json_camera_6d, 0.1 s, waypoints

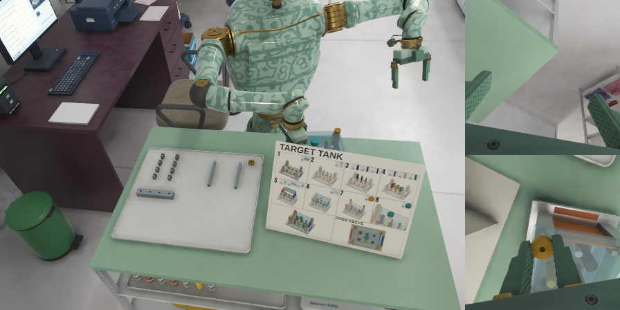R 205 -16 1263, 9 67 73, -37 -66 65, 22. L 638 -265 1310, 18 89 41, 96 -26 14, 110. Base. Camera 1056, -8 -68 -73
{"right": {"position": [0.205, -0.016, 1.263], "rotation": [-0.927, 0.325, -0.188, -0.366, -0.662, 0.654], "gripper": 0.022}, "left": {"position": [0.638, -0.265, 1.310], "rotation": [-0.230, -0.372, 0.899, 0.957, -0.256, 0.139], "gripper": 0.110}, "base": [0.000, 0.000, 0.000]}

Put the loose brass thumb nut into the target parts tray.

{"right": {"position": [0.183, -0.045, 1.265], "rotation": [-0.967, 0.236, -0.100, -0.240, -0.698, 0.675], "gripper": 0.000}, "left": {"position": [0.638, -0.265, 1.310], "rotation": [-0.225, -0.379, 0.898, 0.958, -0.254, 0.133], "gripper": 0.110}, "base": [0.000, 0.000, 0.000]}
